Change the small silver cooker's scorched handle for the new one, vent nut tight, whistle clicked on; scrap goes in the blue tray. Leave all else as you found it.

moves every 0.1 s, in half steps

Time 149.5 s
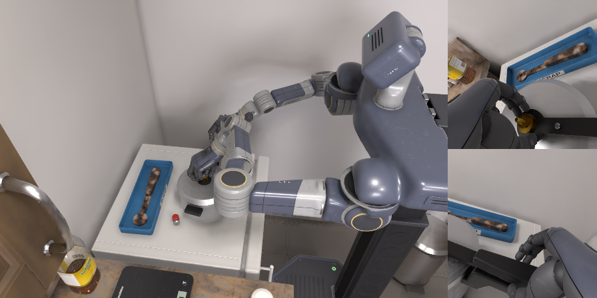C543 R492723493473592472407483533035t515521624i524571625m507571625r490540566l478539559e597690542 L479722450500600500598500520032t515476625i523429626m507430625r490459566l478461559e503658377

Rt500503500i500496500m500496500 Lt500495500i500507500m500505500
Rt500503500i500496500m500496500 Lt500495500i500506500m500505500
Rt500499500i500496500m500501500 Lt500497500i500507500m500505500
Rt500503500i500499500m499498500 Lt500498499i500503499m500501499
Rt501514497i499495498m499494498r500500498l501500498 Lt501488497i499506498m499504498r500500499l501500499
Rt502524494i499490497m499489496r500500497 Lt502478493i499510496m499508496r500500497l501500497
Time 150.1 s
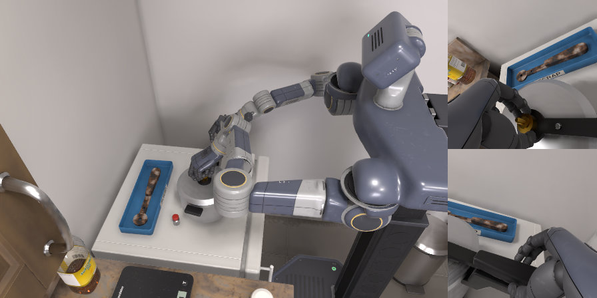C543 R492723493473592472407483534030t515523624i524567625m506568625r490540565l479539559e597690541 L478722450500600500598500520023t515473625i524435626m506435625r490459566l479461559e503658377

Rt502525493i498489497m500489496r500500497l501500497 Lt503472490i498514495m499511495
Rt502525493i498487497m500487496r500500497 L503498497500502500500t503474491m500511496r500500497l501500497
Rr500500497l500500498 L501496498500514500500r500500497e499492490
Rr500500497l500500498 L501496498500528500500i498515495l500500498
Rr500500497l500501498 L502498499500532500500r500500497l500500498
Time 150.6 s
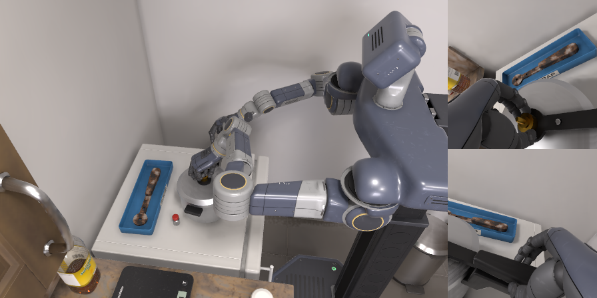C543 R492723493473592471407483534028t515524624i523566625m506567625r490540560l479540555e597690541 L479722450500600500600500507021t517471624i524435626m506437625r490460561l479461555e503657374

L502498499500534500500
Rr500501497l500501498 L502496501500534500500t499474491r500499497l500499498e499494469
L504496501502532499500
L504498501502520501500t495475491l500499498
Rr499501499l500501498 Lr499499498
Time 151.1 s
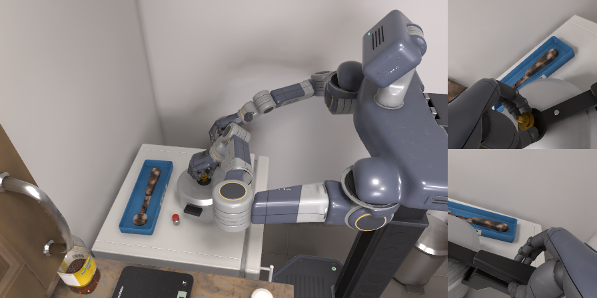C543 R492723493473592471407483534028t515524624i523566625m506567625r490541557l478541552e597689541 L478722449499600500599501483019t521470624i525435626m505437625r490459557l479459552e503656367

hold
Lt493476491i497516495r500499499l500499499
Rr500502499 L502498499500500500500
hold
Lt492476491r500499500
hold
L502498499500500500500
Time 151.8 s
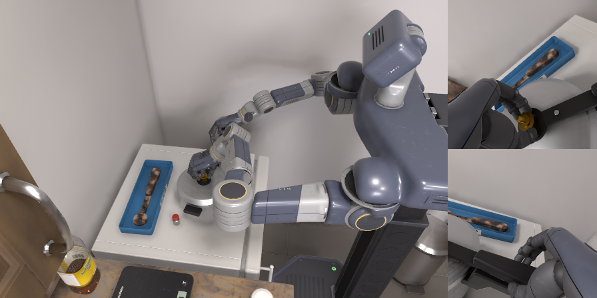C543 R492723493473592471407483534028t516523624i523566625m507567625r490543556l478542551e597689541 L478722449499600499599501484019t519470624i525435626m505437625r490457556l478458551e503656367

hold
Lt492477491
hold
Lt494478492m501509496
Lt497489497i498508498m501504498
L503498503502504499500t501500500i500499500m500499500
Rt500526492i499489497 Lt501501500i500498500m500498500
Lt501502500i500497500m500497500
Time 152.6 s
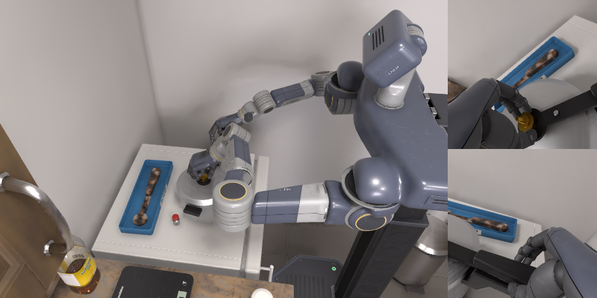C543 R492723493473592472407483534028t516524624i523566625m507567625r490543556l478542551e597689541 L478721449499600500599501483023t518472625i525433626m505435625r490457556l478458551e503657367

L504498501t500503500i500496500m500497500
L504498499499502498500t499508500i500492500m500493500r500501502l500501502
Lt498509500i499492500m501489500r500503504l500501503
L501498498t498507500r500502506l501502506
Lm501497500r500501503l500500504
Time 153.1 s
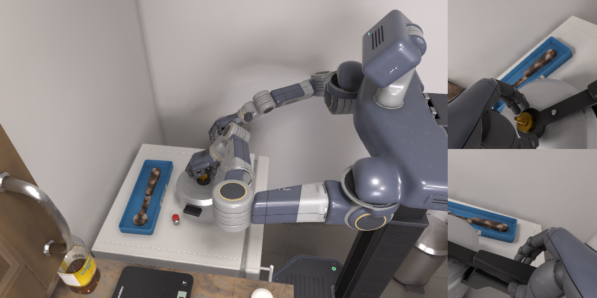C543 R492723493473592471407483534028t516524624i524566626m507567625r490543556l478542551e597689541 L479721450500600500598500482041t517480625i525424626m505424625r490459559l478460553e503657367

Lr500500502l500500502
Lm500502500r500500502l500500502
Lt499500500m500501500
Li499501500r500500502
Lr500500502l500500501
Lr500500502
Ll501500501
Ll501501501
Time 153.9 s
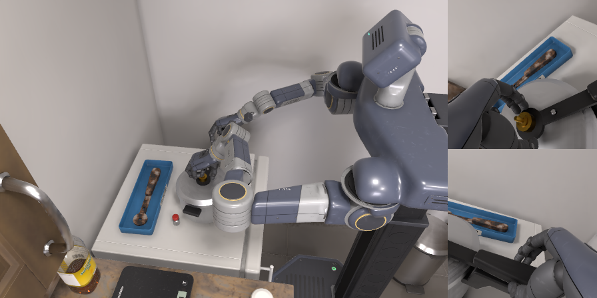C543 R492723492473592471407483534028t516524624i524566626m507567625r490543556l478542551e597689541 L479721450500600500598500482044t515482625i523424626m506424625r490460566l479461559e503657367

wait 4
L502498501
L503500503
hold
hold
hold
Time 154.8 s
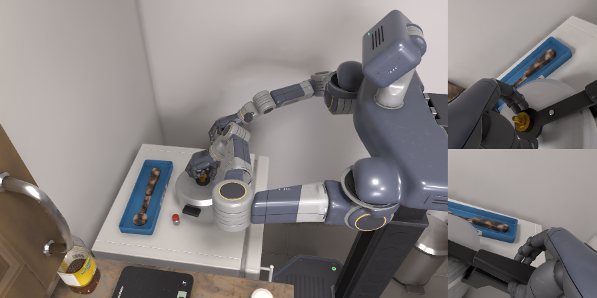C543 R492723492473592471407483534028t516524624i524566626m507567625r490543556l478542551e597689541 L479721450500600500598500482044t515482625i523424626m506424625r490460566l479461559e503657367

L502498499501498502500
Rt499524492m499489495 L501498498501486502500
L499498496500472500500
Rt498523493i499489497 L497498497500468500500
L497500497500472500500t500495500i500506500m500504500
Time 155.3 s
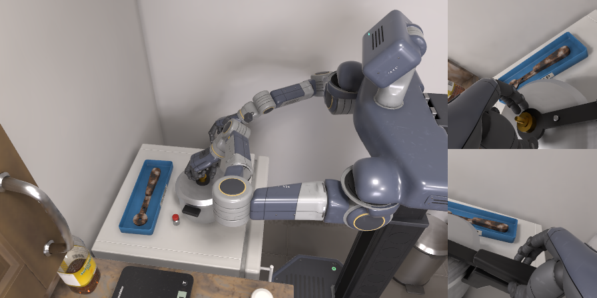C543 R492723492473592471407483534028t516524624i524567626m506567625r490543556l478542551e597690541 L478721450500600500600500501043t515482625i523424626m506424625r490460566l479461559e503658371

L499500498500484500500m500505500e501500516
L501498498500492500500t500495500i500507500m500505500
Lt500495500i500507500m500505500
Ri498490497m500490496 Lt500495500i500507500m500505500
Lt500495500i500503499m500505500
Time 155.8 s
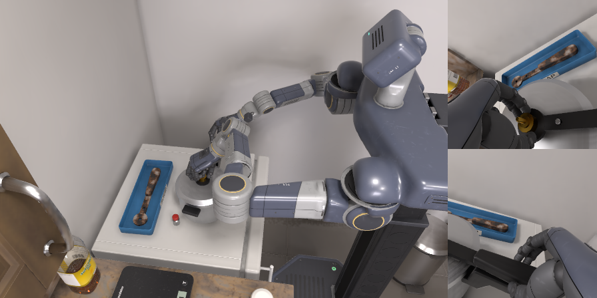C543 R492723492473592471407483534028t516524624i524567626m507567625r490543556l478542551e597689541 L477721449500600500600500507026t515474625i524433626m506432625r490460566l479461559e503658373

Rt498522494 Lt500495500m500505500
Lt500495500i500501499m500505500
Lt500496499i500504499m500502499
R503498503500498500500 L504500501t501488496i499509498m500505497r500500498l500499498
R504500505500496500500 L506500500500498500500t501484495i499511497m500508496r500500497
R502500508502494499500 L511498501500494500500t501484495i498511497l501500497
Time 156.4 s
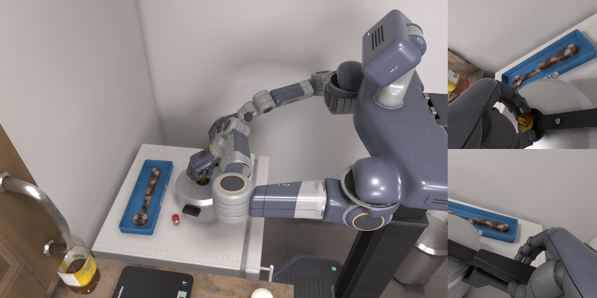C543 R492723493473592471407483533028t516524624i524567626m507567625r490543556l478542551e597689541 L478721449500600500600500508022t515471624i524434626m506435625r490460565l479461558e503658374

R500500508502492499500 L515498500501490502500i498511497r500500497l501500498
R498500509500488500500 L517498501501488502500t501482494i498513496m500508497r500500497l501500498
R498500509500488500500 L517498501500488500500t502481494m500509497l500500498
R498500509501488502500 L518498503499488498500t502480493i498514496m500510496r500500497l500500498
R498498509501486502500 L518498503500488500500l500500498
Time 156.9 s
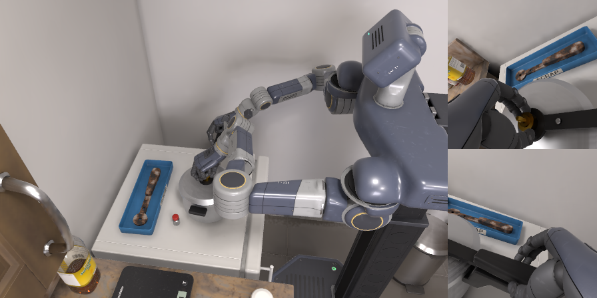C543 R491723494476592468404483523028t516524624i524567626m507567625r490543556l478542551e598683544 L481721450500600500598500519021t515470624i524434626m506435625r491460560l479460554e503659377

R498500509502488499500 L518498503500490500500r499499497l500499498
R500500506502490499500 L515498502500492500500m499510496l500499498
R502498506500492500500 L511498501500494500500e500498508
R501498504t497522493i499489497 L508498500500496500500e502494506
Lr500499499l500499499
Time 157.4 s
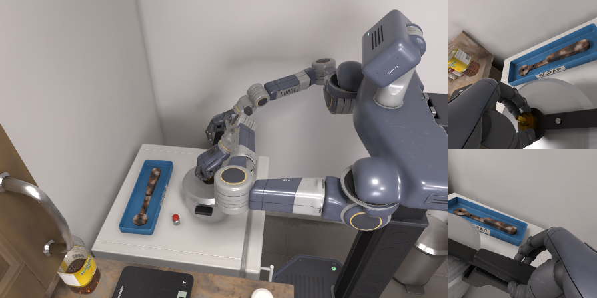C543 R490723496479592467403483515028t516524624i524567626m507567625r490543556l478542551e597678545 L484722451499600500596501526020t515470624i524433626m506436625r490459557l479459552e503658380

hold
hold
Rt497524493m499489496 L504498499500512500500t502478492i498516495m500510496r500498499
Rt497524492i499488496 L504498499500526500500
L504498499502530499500i497516495
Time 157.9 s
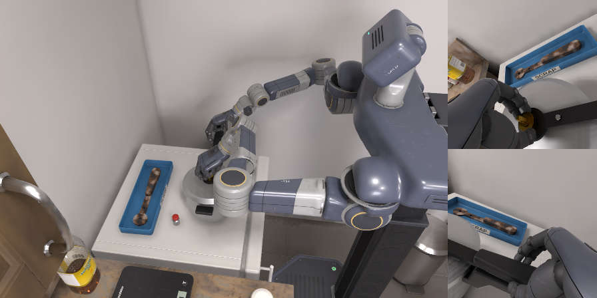C543 R490723496479592467403483515028t516524624i524567625m506567625r490543556l478542551e597678545 L484722450499600500599501515020t517470624i525433626m506437625r490457556l478458551e503658378

L502498499502530499500t500477492
Rm499488496 L502498499500530500500
L504498501500530500500e499492475
L504498501500530500500t497477492i498517495
L504498501500530500500
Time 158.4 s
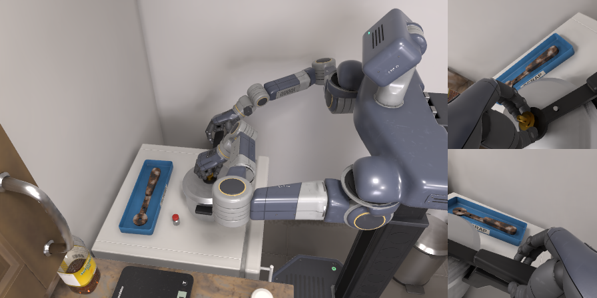C543 R490723496479592467403483516028t515524624i525567625m506567625r490543556l478542551e597678545 L484722450499600500599501487020t521470624i523432626m505438624r490457556l478458551e503657370

L504498501500520500500t494478492
hold
Lt492478492
hold
Lt493483494i498514496m501506497
L504498501502500499500t498494498i499505499m500502499
L504498501502498499500t501501500i500499500m500499500
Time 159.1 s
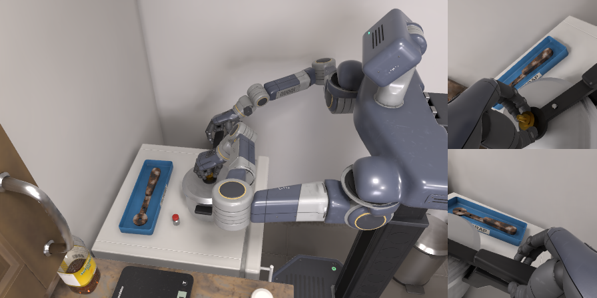C543 R490723496479592467403483516028t516524624i525567625m506567625r490543556l478542551e597678545 L484721450499600500598501482020t520470624i524432626m505437624r490457556l478458551e503657368

Lt501502500i500498500m500498500
Lt500503500i500497500m500497500
Lt500504500i500497500m500496500
L502498501500498500500t497510500i500492499m501489500r500502504l500502504
L501500502500484500500t496509500i500495499m502488500l500501503
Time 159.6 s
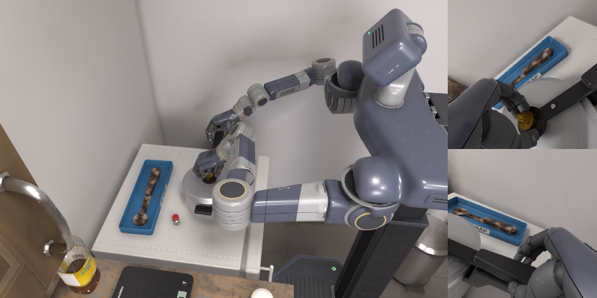C543 R490723496479592467403483516028t516524624i525567625m506567625r490543556l478542551e597678545 L484721450499600500599501483029t521474624i524427626m504432625r490457556l478458551e503657368

L501500502500468500500t496507500r500502507l501502506e501502537
L501498502500460500500t497503500m501498500r500500504
L500498500500462500500i500501500m500502500r500500504l501501504
L502500499500476500500
Lr500500502
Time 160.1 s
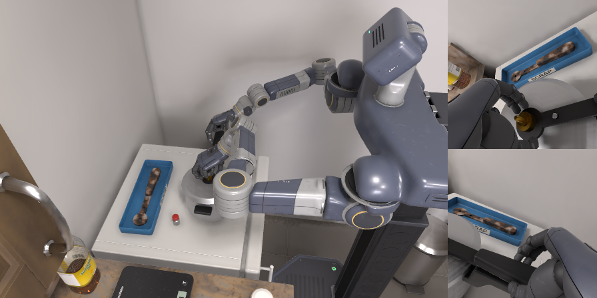C543 R490723496479592467403483516028t516524624i525567625m506567625r490543556l478542551e597678545 L484721451500600500599500512044t516482624i524423625m506423625r490459564l479461558e503658377

L501498498l500500501
Lt499500500r500501501
Lr500501501
hold
Rt497527491i498486496m500487495
Rt497528491 L499498498
hold
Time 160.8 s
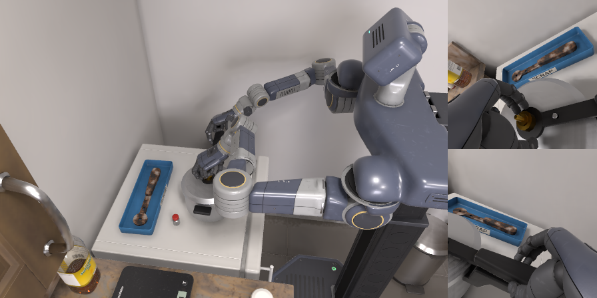C543 R490723496479592467403483516028t516524624i525567625m506567625r490543556l478542551e597678545 L483721451500600500599500513044t515482624i524424625m506424625r490460566l479461560e503658377

Rt497528490 L499498498
L499498498t500496500i500504500m500503500
Li500505500m500504500
Lt500496500i500505500m500504500
L501500498t500496500i500505500m500504500
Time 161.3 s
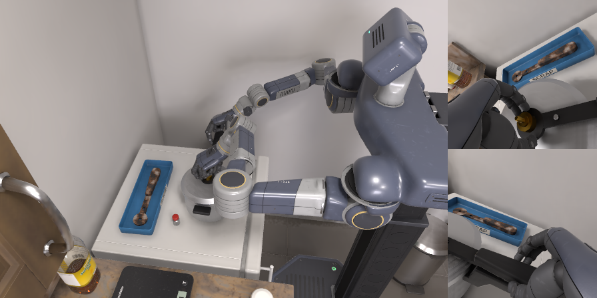C543 R490723496479592467403483516028t516525624i525567625m506567625r490543556l478542551e597678545 L483721451500600500599500513036t515479624i524429625m506428625r490460566l479461560e503658377

Li500505500m500504500
Lt500497500i500505500m500504500
Lt500497500i499500500m500504500
L504498499t500496500m500504500
Lt500496500m500499500
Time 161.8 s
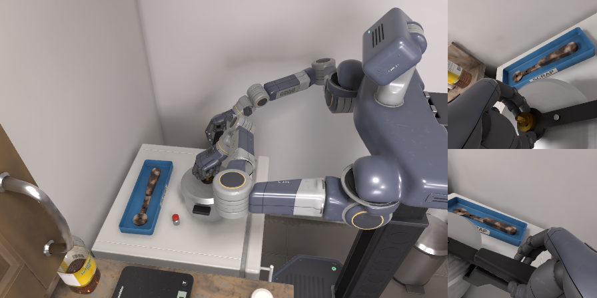C543 R490723496479592467403483516028t516525624i524567625m506567625r490543556l478542551e597678545 L482722451500600500599500513028t515474624i524431626m506432625r490460566l479461560e503658377

Lt500496500
Lt500496500
Lt500496500i500501500
hold
Lt500496499i500505499m500503499
Lt501485495i499511497m500509497r500500498l500499498
Lt502475490i498516495m500514495r500500497l501500497
Lt503474489i498516495r500500497l501500497
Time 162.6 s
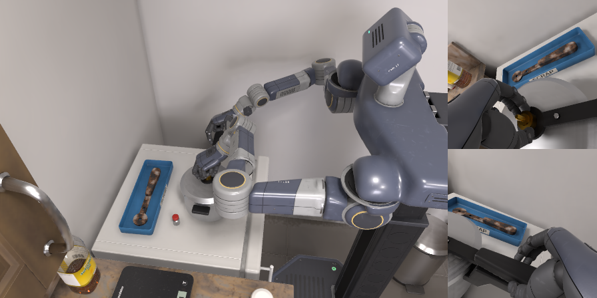C543 R490723496479592467403483516028t516525624i524567625m506567625r490543556l478542551e597678545 L483722451500600500599500513021t515468624i524431625m506432625r490460565l479461558e503658377

Lt503474489i498517495m499513495r500500497l501499497
Rt495528490i497485495 Lr500500497l501500498
Lr500500497l500500498
Lr500500497l500500498
hold
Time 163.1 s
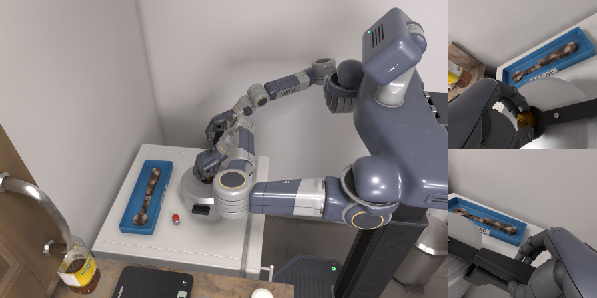C543 R490723496479592467403483516028t516525624i523567625m506567625r490543556l478542551e597678545 L483722451500600500599500513019t515467624i524431625m505434624r491460559l479460554e503658377

L504498499500502500500r500499498l500499498
L504498499500514500500
L503498497500524500500
L501498498500528500500r499499499l500499499
L502498499500530500500
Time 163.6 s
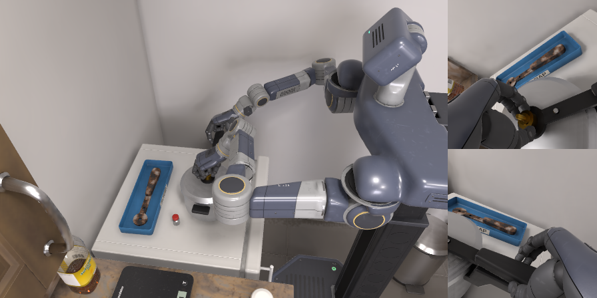C543 R490723496479592467403483516028t515525624i523567625m506567625r490543556l478542551e597678545 L482722451500600500600500496019t519467624i524430625m505435624r490459557l478459552e503658373

L504498499500530500500t499475489i498518495m501510496l500499499e498494471
L504498501500530500500r500499499
L504498501500532500500
L504498501502530499500t495475489r500499499
L502498501502518499500t493476490r500499499
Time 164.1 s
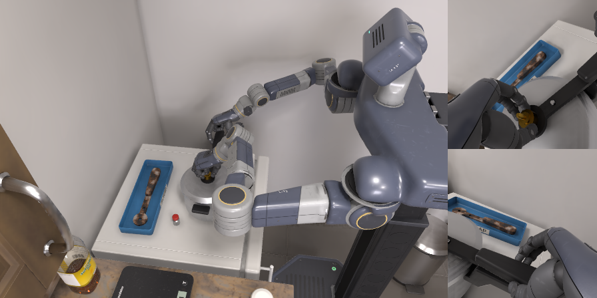C543 R490723496479592467403483516027t515525624i523567625m506567625r490543556l478542551e597678545 L482722450500600499596500472018t522466623i525430626m505436624r490458556l478458551e503658365

hold
Lt491476490
hold
hold
Lt490476489i497519494
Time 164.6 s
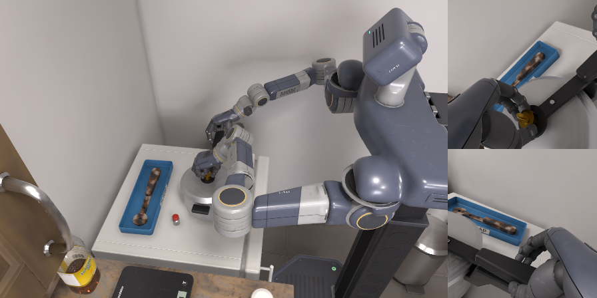C543 R490723496479592467403483516027t515525624i523567625m506567625r490543556l478542551e597678545 L482722450500600500595500470018t521466623i525430626m504436624r490457556l478458551e503658364

R502500499
hold
R504500501 Lt490476490m502508497
hold
hold
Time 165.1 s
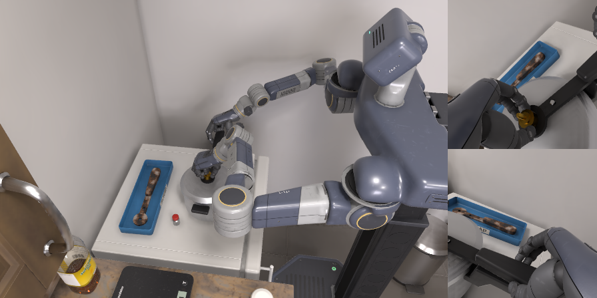C543 R490723496479592467403483516027t515525624i523567625m506567625r490543556l478542551e597678545 L482722450500600500595500470019t518467624i525430626m505436624r490457556l478458551e503658364

Rt495528490m500487494 L505498503
L502498499500500500500t491475489
hold
hold
hold
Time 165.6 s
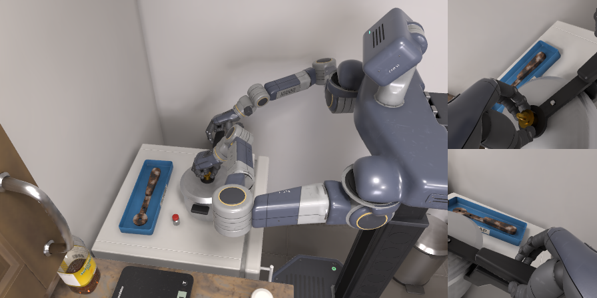C543 R490723496479592467403483516027t515525624i523567625m506567625r490543556l478542551e597678545 L482722450499600499596500471019t517467624i525430626m505435624r490457556l478458551e503658365

Rt496517495i500491498m500492497 L504498501t494485494i498512497m501505498
Rt499503500i500498500m500499500 L505498503502504499500t499497500i500502500m500501500
Rt500499500i500501500m500501500 L506496505t500501500i500499500m500499500
Rt499498500i499503500m500503500 Lt500502500i500498500m500497500
Rt499498500i500504500m500504500 Lt500503500i500497500m500497500
